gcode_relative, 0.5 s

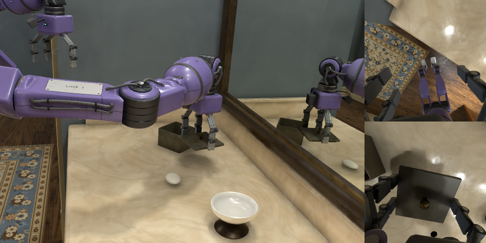R 637 -505 107, 0 0 -100, -53 -85 0, 113. L 488 -20 307, 0 0 -100, 0 -100 0, 128. Camera -385 -984 584, 83 45 -34, 49 -87 6

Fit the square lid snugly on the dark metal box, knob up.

T1 G91 G1 X71.0 Y87.2 Z12.7 A0.2 B0.1 C12.3 S103.0
T2 G91 G1 X0.0 Y0.2 Z0.0
